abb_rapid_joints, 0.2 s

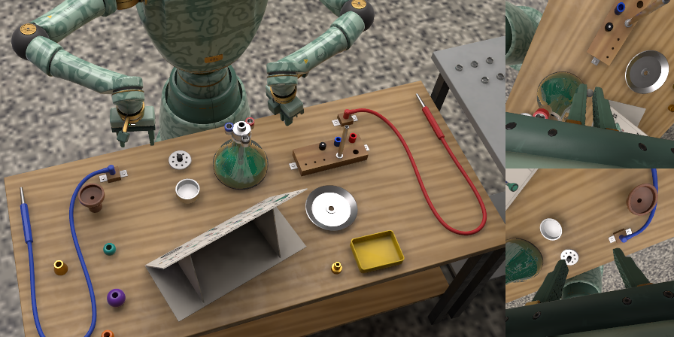R joints 112 61 -103 111 127 -104 95, 463 -301 254, 1 0 -100, -22 -98 0, 68. L joints 102 24 -93 93 131 -118 36, 497 115 239, -4 14 -99, 95 30 1, 11. Torso joints 289. Base. Camera 1534 -367 1719, -51 19 -84, 31 95 3
T_ROB_R: MoveAbsJ [111.9,60.7,-102.8,111.0,127.2,-103.9,94.7], vmax, fine, tool0;
T_ROB_R: g_MoveTo 67.5;
T_ROB_L: MoveAbsJ [101.6,24.2,-93.3,93.5,130.7,-118.2,36.4], vmax, fine, tool0;
T_ROB_L: g_MoveTo 10.7;
Set_torso [288.6];
Set_base [0.0,0.0,0.0];

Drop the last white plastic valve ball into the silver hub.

T_ROB_R: MoveAbsJ [111.8,60.8,-102.8,111.0,127.2,-103.9,94.6], vmax, fine, tool0;
T_ROB_L: MoveAbsJ [106.3,16.8,-93.5,91.6,136.5,-119.5,38.5], vmax, fine, tool0;
T_ROB_L: g_MoveTo 8.8;
